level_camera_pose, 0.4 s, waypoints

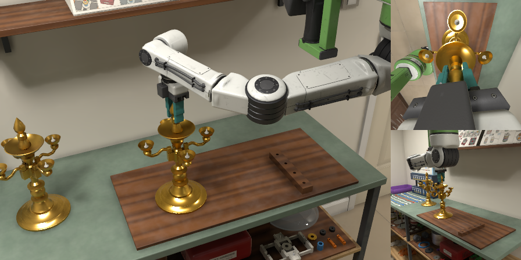R -85 698 1175, 0 100 0, -53 0 85, 33. Base. Camera 1035, -2 54 84, 100 4 0
R479675544500600500447500585033 B500500500

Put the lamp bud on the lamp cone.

R479675544500600500529500596000
